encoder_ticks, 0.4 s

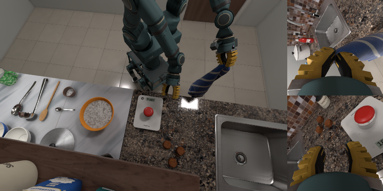R joints -20 23 -14 128 74 -53 171, 542 -264 162, 58 -58 -58, -81 -35 -47, 42. L joints -72 31 -60 110 52 10 53, 605 8 297, 75 -24 -61, -63 0 -77, 0. Torso joints 76. Camera 667 -504 840, -29 17 -94, 58 81 -3
1822,2309,1886,3504,2893,1450,3998,42,1232,2404,1360,3295,2639,2163,2654,0,76

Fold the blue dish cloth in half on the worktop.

1835,2311,1898,3455,3051,1468,3974,40,1537,2351,1733,3354,2617,1969,2586,0,76
